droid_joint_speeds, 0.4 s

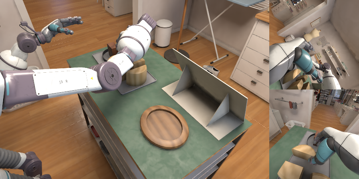R joints 76 4 -36 47 74 -90 -42, 814 61 137, -36 8 -93, 26 97 -1, 65, tips 21 16 153, 30 100 154, 6 101 154. L joints 8 13 2 139 19 -35 91, 593 169 340, 65 -76 9, -76 -65 -1, 119, tips 21 13 152, 30 -130 154, 6 -130 154. Torso joints 527. Base. Camera 162 -718 779, 50 51 -70, 71 -70 0

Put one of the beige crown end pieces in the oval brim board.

[-0.21, 0.02, -0.02, 0.22, -0.05, 0.08, 0.08, 0.46, 0.000, 0.000, 0.000, 0.000, 0.000, 0.000, 0.000, 0.000, 0.000, 0.00, 0.00, 0.00, 0.00, 0.00, 0.00, 0.00, 0.00, 0.000, 0.000, 0.000, 0.000, 0.000, 0.000, 0.000, 0.000, 0.000, 0.000, 0.000, 0.000, 0.000]
